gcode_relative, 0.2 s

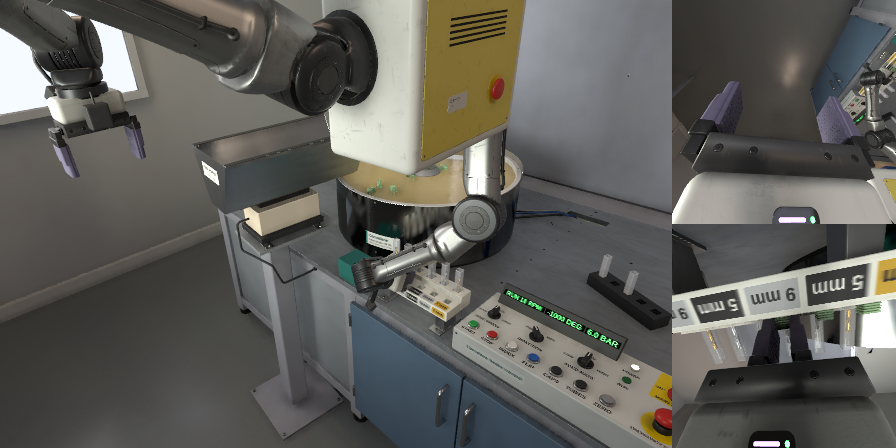R 176 -196 124, -5 -90 -44, 100 -5 0, 16. L 313 438 634, 0 0 -100, 0 -100 0, 94. Base. Camera -438 622 858, 65 -59 -48, -69 -72 -6

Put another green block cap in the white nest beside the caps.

T1 G91 G1 X0.5 Y0.1 Z-0.1 A0.0 B0.0 C0.0 S31.1
